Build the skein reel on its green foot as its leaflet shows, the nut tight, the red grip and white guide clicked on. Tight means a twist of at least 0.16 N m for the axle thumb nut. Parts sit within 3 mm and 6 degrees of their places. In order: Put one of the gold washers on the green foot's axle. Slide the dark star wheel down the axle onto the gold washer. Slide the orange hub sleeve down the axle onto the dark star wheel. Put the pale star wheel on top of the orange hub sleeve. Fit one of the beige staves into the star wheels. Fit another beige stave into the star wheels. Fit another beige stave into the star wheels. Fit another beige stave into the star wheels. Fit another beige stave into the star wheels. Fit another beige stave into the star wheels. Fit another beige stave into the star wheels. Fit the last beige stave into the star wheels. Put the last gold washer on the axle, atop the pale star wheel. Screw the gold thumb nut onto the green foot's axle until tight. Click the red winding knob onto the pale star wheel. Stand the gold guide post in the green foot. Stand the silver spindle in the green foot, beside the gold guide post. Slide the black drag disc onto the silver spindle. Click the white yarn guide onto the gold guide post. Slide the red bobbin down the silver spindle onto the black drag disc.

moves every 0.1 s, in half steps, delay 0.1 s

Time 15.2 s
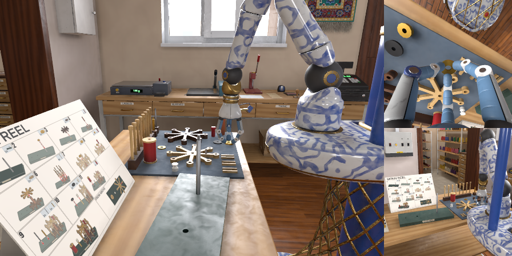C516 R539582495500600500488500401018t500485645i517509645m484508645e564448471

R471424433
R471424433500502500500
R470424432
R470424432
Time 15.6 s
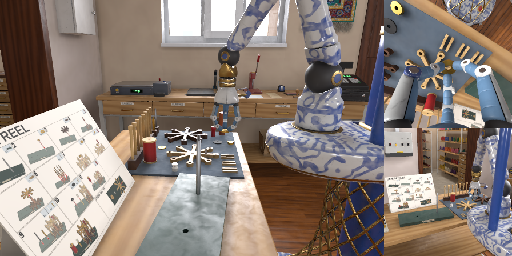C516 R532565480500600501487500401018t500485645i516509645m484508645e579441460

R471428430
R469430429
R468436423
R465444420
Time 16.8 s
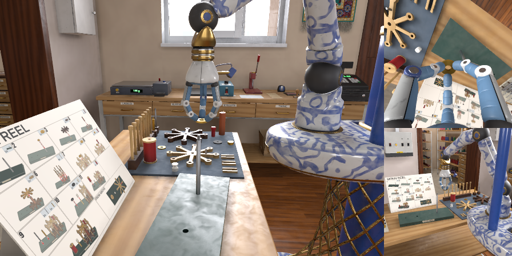C516 R508544425500600501487502401018t500485645i516509646m484508645e580444442

R466506422
R475508442
R487506468
R495502490i482490489
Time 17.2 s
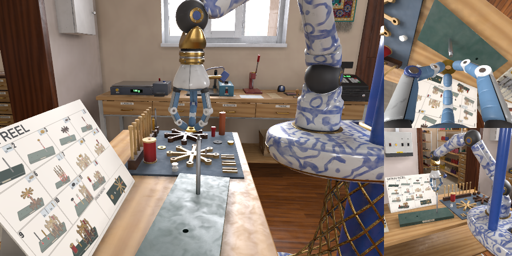C516 R502545410500600501487501401018t500485645i516509646m484508645e573450433

Rt500508496i487493493m512493494
R499500502499500502500
hold
hold
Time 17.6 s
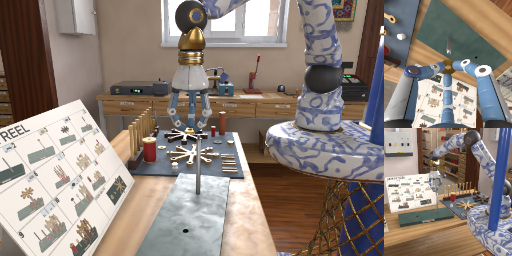C516 R501545410500600501487501401018t500485645i516509645m484508645e572451432

R503500502
R508500503
R510500504
R510502504
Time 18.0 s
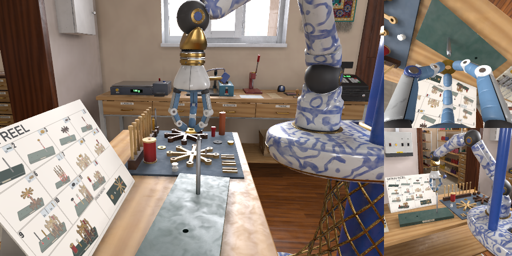C516 R502546410499600501487501401018t500485645i516509645m484508645e573450433

R510502504
R510502504498500499500
R511502505
R511502505
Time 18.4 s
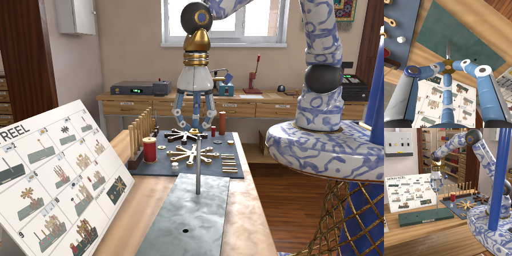C516 R504546411500600500487500401018t500485645i516509645m484508645e574449434

R511502502
R510502504
R507504504
R505506503e505500496
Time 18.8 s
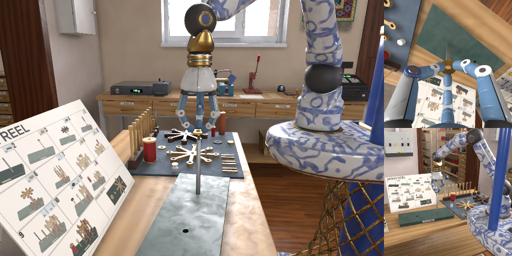C516 R506547411500600500487500401018t500485645i516509645m484508645e576448435

R504510500e504502493
R502510501
R499510502499500502500
R498510499
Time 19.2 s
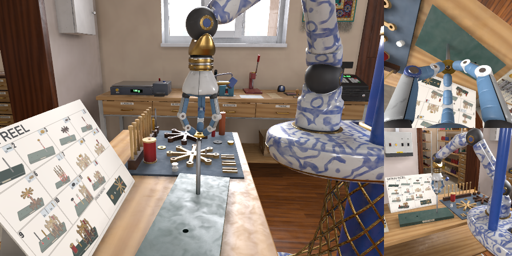C516 R507549412500600500487500401018t500485645i516509645m484508645e576449434

R501510498
R500510500
R499510502
R500510500
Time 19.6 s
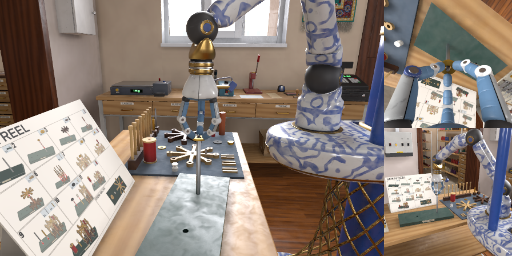C516 R507551412499600499487499401018t500485645i516509645m484508645e575449433

R500510500
R502510501
R502508501
R500502500
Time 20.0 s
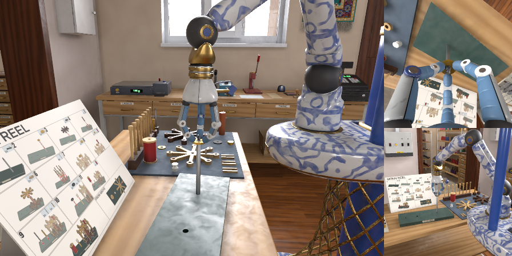C516 R507554412499600499487499401018t500485645i516509645m484508645e574450433

hold
hold
R500522500
R500548500
R500568500
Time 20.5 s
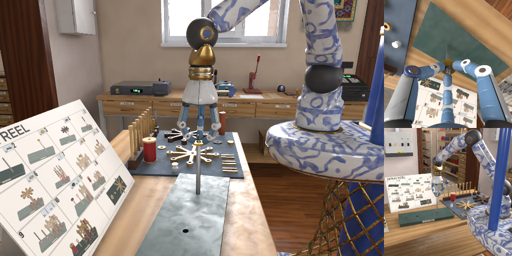C516 R507554412499600499487499401018t500485645i516509645m484508645e574450432

R500576500t500510495i485492492m515492492
R500570500t500512494i483491490m517491490e474528477
R499554502t500514493i481490489m519490489e481524481
R502528501
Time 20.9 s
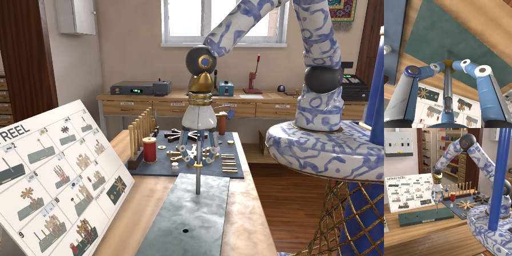C516 R507571412499600500487500401018t500485645i516509645m484508645e568456428

hold
Rt500511494i484491491m516492491
Rt500508496i487493493m512494493
Ri488494493
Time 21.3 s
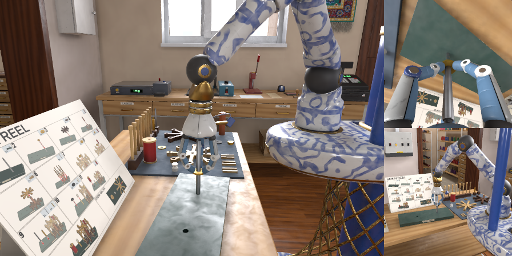C516 R507574412499600499487499401018t500485645i516509646m484508645e566458427

R500500500500502500500t500495501i499500499m501500499
Rt500472504i521513503m479513503
Rt500456502i536522502m464522502
Ri535520501m465521501
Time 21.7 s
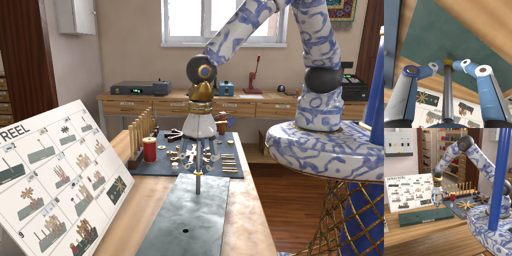C516 R507575412499600499486499401029t500476647i520511646m481510646e566458427

Rt500479498i521512498
R500498504
R498486518
R498476537500498500500
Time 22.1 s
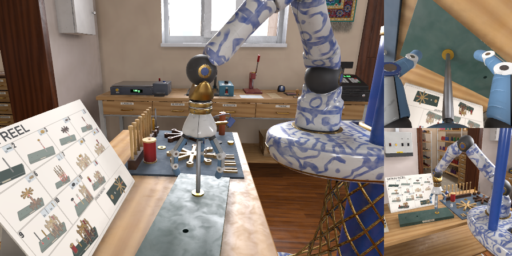C516 R507574412499600499486499401106t500439647i553530647m447531647e566458427

R495480568
R493494595
R490504607
R492508608e481492542
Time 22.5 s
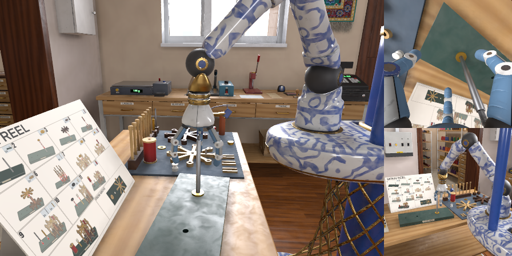C516 R506571425499600499487499401108t500438647i554531647m446531647e566454434

R493508606500498500500e480496539
R494510607
R493510609
R492510611
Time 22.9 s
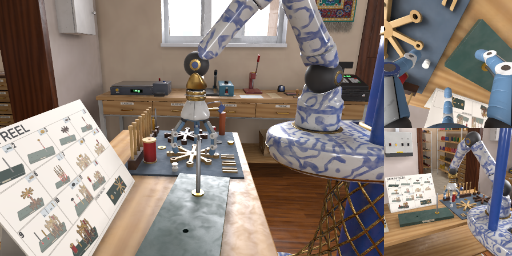C516 R505573446499600498488498401108t500438647i554531647m446531647e562452444

R492510608500498500500
R492510608
R492510608e474512545
R494510607e475516544
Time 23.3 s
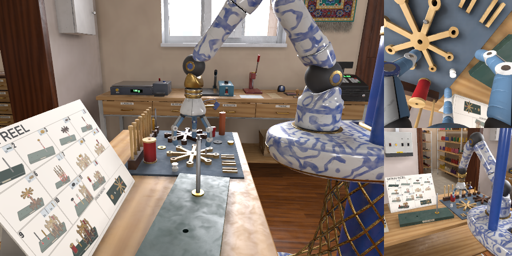C516 R503575472499600498489498401108t500438647i554531647m446531647e556454456

R494510607e477516549
R493508609e476518553
R493510606500498500500
R493510606
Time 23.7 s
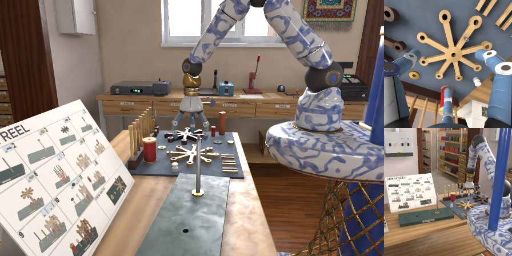C516 R502578496499600498489498401108t500438647i554531647m446531647e551457467

R493510609
R494510607
R493510606
R493508606502498501500e484538556
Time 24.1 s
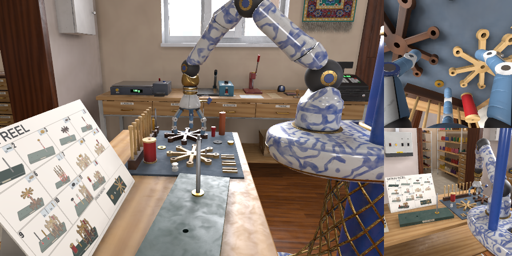C516 R501580516500600497490497401108t500438647i554531647m446531647e547463481

R494510607e484542556
R494510607e487546563
R494512605e492550566
R494516597499500502500e494556562
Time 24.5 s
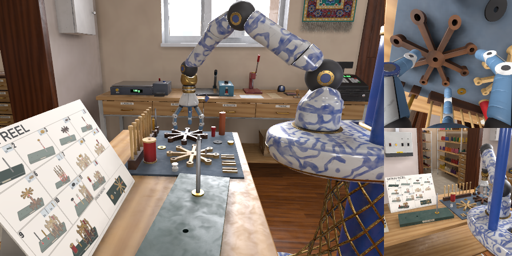C516 R499582539500600497491497400108t500438647i554531647m446531647e544473494

R496520575
R495522549
R497514524
R499504506502500501500
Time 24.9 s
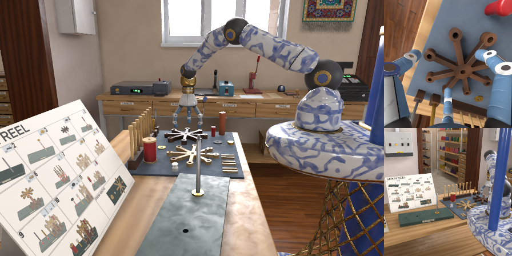C516 R498586559500600496491496400108t500438647i554531647m446531647e543484506

R500498500
hold
R498502499
R494514499
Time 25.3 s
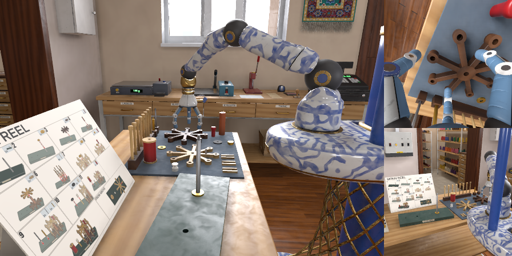C516 R498587560499600497491496400108t500438647i554531647m446531647e543484506

R491528499
R494536499
R498534499
R500520500
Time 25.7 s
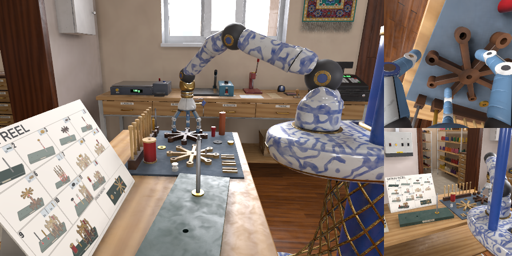C516 R497591560499600497491496400108t500438647i554531647m446531647e541488507

R500506500
hold
hold
R500500500t500512500i491495500m508495500
hold
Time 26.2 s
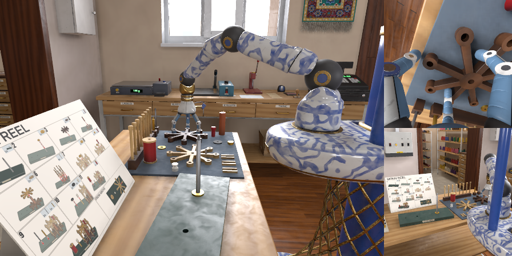C516 R497595559499600497491497400108t500438647i554531647m446531647e541490508

Ri493496500
Rt500507499i496498500
Ri495496500m504497499
Ri493495500m506496499
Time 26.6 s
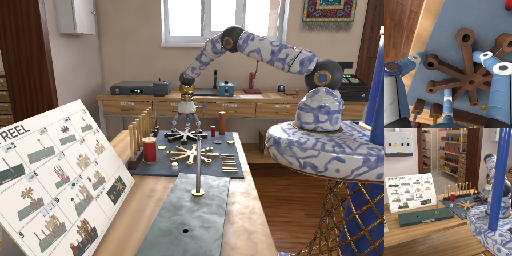C516 R497595560499600497491497400093t500447647i548528647m452528647e541490508

Rt500506499i491493500m508495499
Ri489491499m509493499
Ri488490499m511492499
Ri487489498m512492499
hold
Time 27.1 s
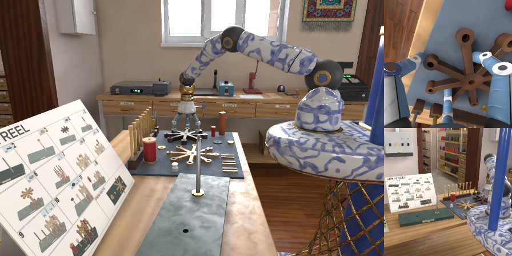C516 R497595559499600497491497400091t500447646i547526646m453526646e541490508

hold
R502488497
R501476491
R502464478
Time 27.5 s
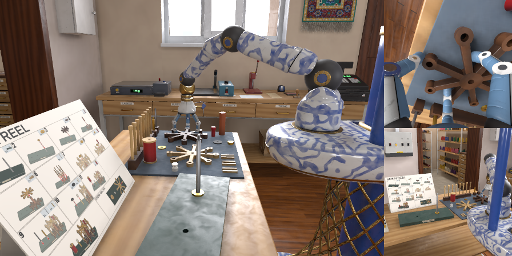C516 R497594559499600497491497400090t500445646i547525646m454525646e541489508

R503454464
R504444448
R507438436500502500500
R507434424
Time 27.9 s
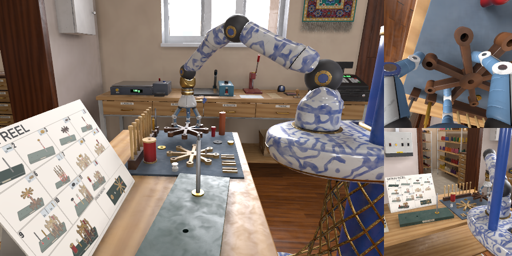C516 R497585552499600497491497400090t500445646i547525646m454525646e543479501

R507430417498502499500e522434434
R509430414
R507430413498502499500
R507432413
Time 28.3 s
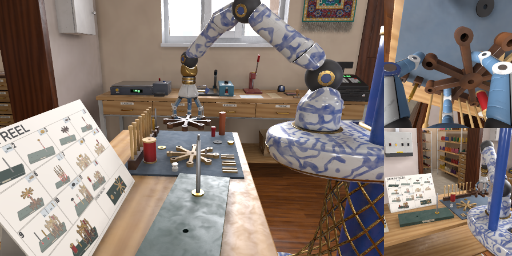C516 R499570535498600498489498401090t500445646i547525646m454525646e548464487

R507432413498504496500
R507432413
R507434413498502499500
R508436411498502499500
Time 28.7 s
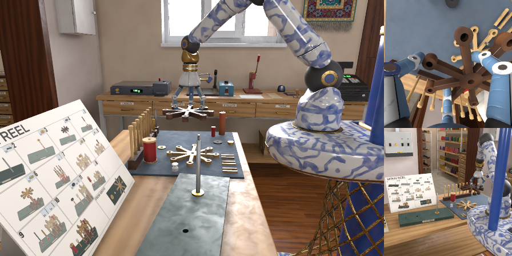C516 R500556516499600498487498401090t500445646i547525646m454525646e558453475

R508438408e549468455
R508448404498502499500
R508462399498502499500
R509480395498504499500
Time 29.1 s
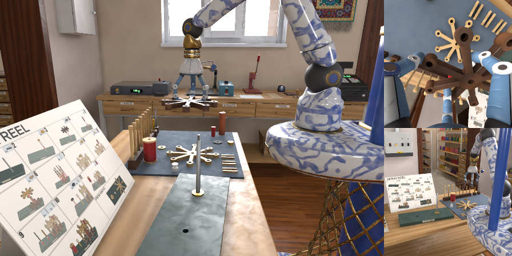C516 R502544499498600498486498401090t500445646i547525646m454525646e569445466

R508494392
R509502390498502499500
R510504389498502499500
R511504391498502499500
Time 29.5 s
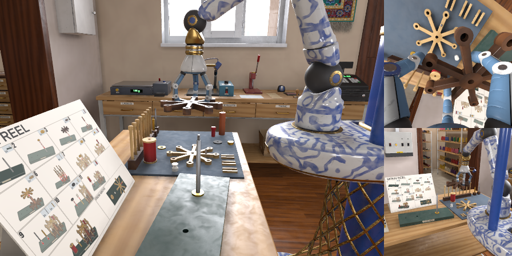C516 R504541473499600498484498401090t500445646i547525646m454525646e576442460

R511504391498502499500
R509504390497504501500
R509504390
R509504395498502499500e502506463
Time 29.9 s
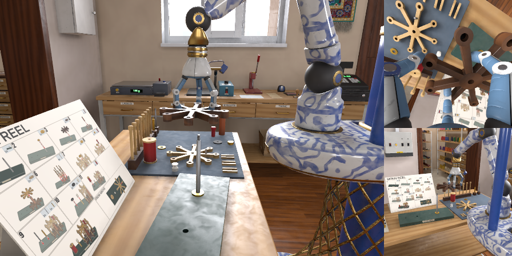C516 R506542449499600498481498402090t500445646i547525646m454525646e578442454

R510504400498502499500
R510506412
R507506429497502501500
R505506447
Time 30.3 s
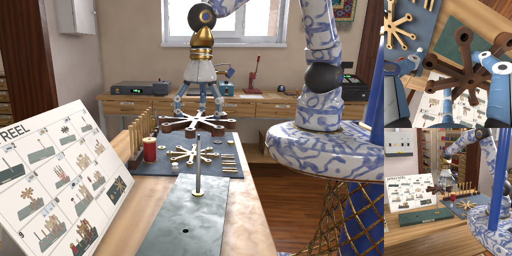C516 R508544428499600499480499402090t500445646i547525646m454525646e578443447

R503506462
R503504480
hold
hold
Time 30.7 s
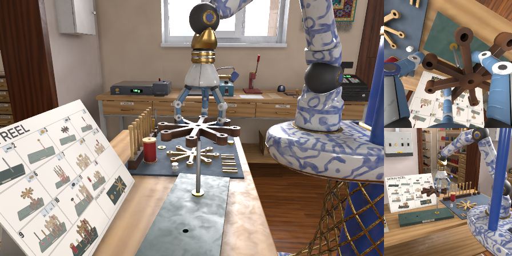C516 R508545419499600498479498402090t500445646i547525646m454525646e577444444

hold
hold
R501500506
R501502510
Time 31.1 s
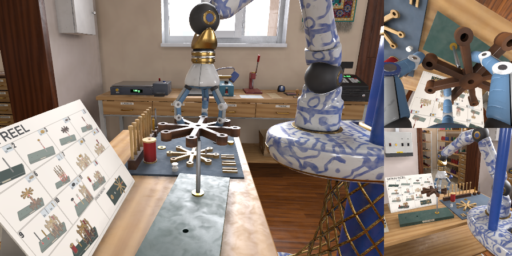C516 R508545419499600498479498402090t500445646i547525646m454525646e577444444

R500502512
R501502510500502500500
R503500511
R503500511
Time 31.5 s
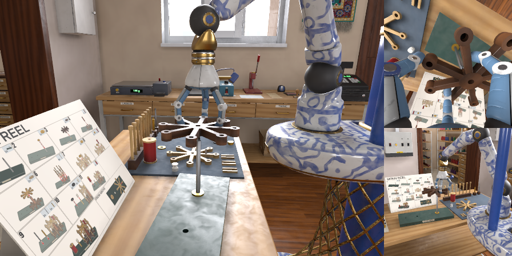C516 R509546422499600498478498402090t500445646i547525646m454525646e577444445

R503502511
R501502510
R501502510
R501502510497502501500
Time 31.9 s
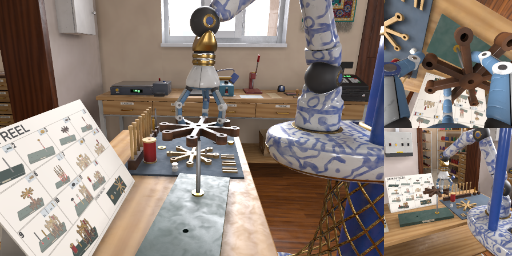C516 R509546424499600498478498402090t500445646i547525646m454525646e577444445

R501504506
R501508503500500500500
R502510501
R502510501
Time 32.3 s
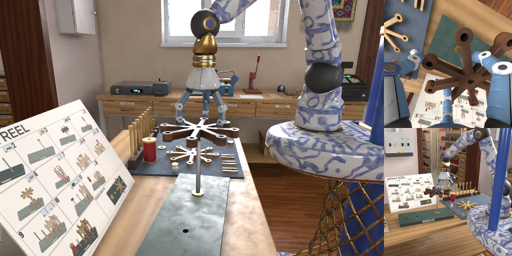C516 R509548425499600497478497403090t500445646i547525646m454525646e577444446

R502508501
R500508500
R500510500
R500510500
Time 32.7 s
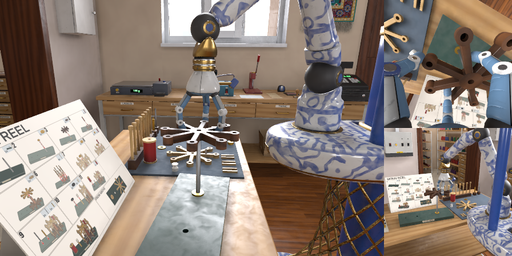C516 R509550425499600498478497403090t500445646i547525646m454525646e576444445

R500508500
R500508500
R500510500
R500510500
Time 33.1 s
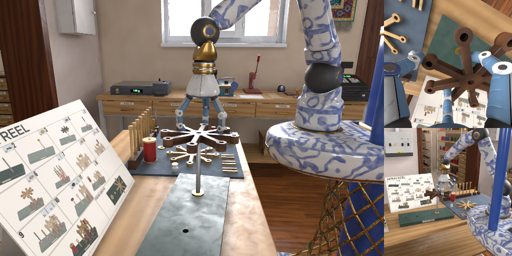C516 R509552425499600497478497403090t500445646i546524646m454525646e575445445

R500508500
hold
hold
hold
R499520502
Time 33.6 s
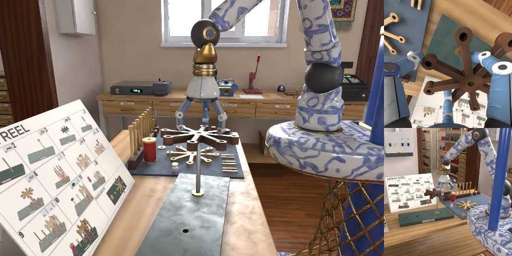C516 R509553425499600497478496403090t500444646i546524646m455525646e575445445

R499540502
R499564502
R501578503i500502501m498500501e466528472
R501586503i500504502m497499502
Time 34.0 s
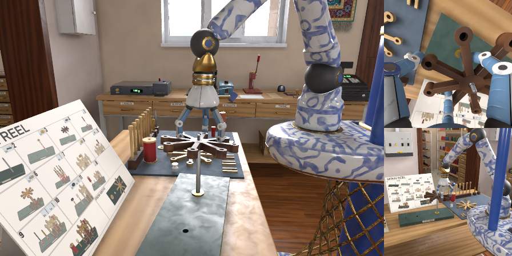C516 R509561425499600497478497403090t500445646i546525646m456527646e571448443

R499588502m497497501
R500584500i498502502m501494501
R500578500i499499500m505492500
R500558500i500497499m508492499
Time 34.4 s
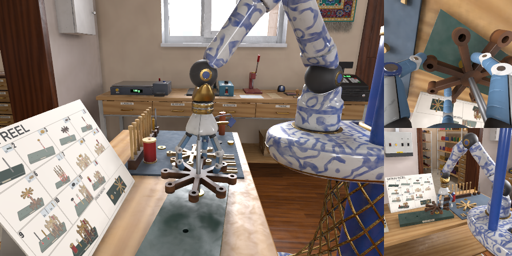C516 R509578425499600498478497403092t500448646i546529648m451528647e561456437

R500538500
R502518501i500497499m505499499
R502506501i499497498m508499498
Rm510498499
